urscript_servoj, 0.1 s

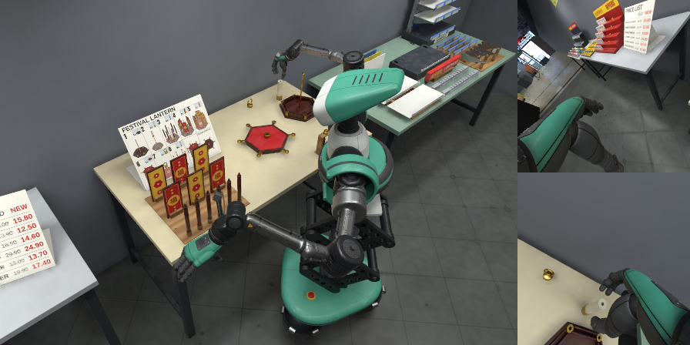R joints 65 110 -68 76 91 -48 23, 335 -772 187, 0 2 -100, 64 -77 -1, 48, tips 15 15 124, 24 78 125, 6 78 125, -10 40 66, -21 39 60. L joints 97 87 -62 91 72 -83 28, 494 553 330, 1 0 -100, -89 -45 -1, 96, tips 15 12 123, 21 -106 124, 4 -106 125, -13 -107 122, -28 -104 102. Torso joints 217. Base. Camera 290 1180 1323, 5 -72 -69, -100 -10 3
servoj([1.1397, 1.9286, -1.1944, 1.3336, 1.5799, -0.8405, 0.4030]) # right
rq_move(128) # right
set_thumb([0.015, 0.015, 0.124]) # right
set_index([0.024, 0.078, 0.125]) # right
set_middle([0.006, 0.078, 0.125]) # right
set_ring([-0.010, 0.040, 0.066]) # right
set_little([-0.021, 0.039, 0.060]) # right
servoj([1.6949, 1.5213, -1.0786, 1.5915, 1.2636, -1.4489, 0.4807]) # left
rq_move(0) # left
set_thumb([0.015, 0.012, 0.123]) # left
set_index([0.021, -0.106, 0.124]) # left
set_middle([0.004, -0.106, 0.125]) # left
set_ring([-0.013, -0.107, 0.122]) # left
set_little([-0.028, -0.104, 0.102]) # left
set_torso([0.217])
set_base([0.000, 0.000, 0.0000])

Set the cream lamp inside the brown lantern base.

servoj([1.1071, 1.8327, -1.2217, 1.1777, 1.5462, -0.7934, 0.4591]) # right
set_ring([-0.011, 0.040, 0.066]) # right
set_little([-0.021, 0.039, 0.059]) # right
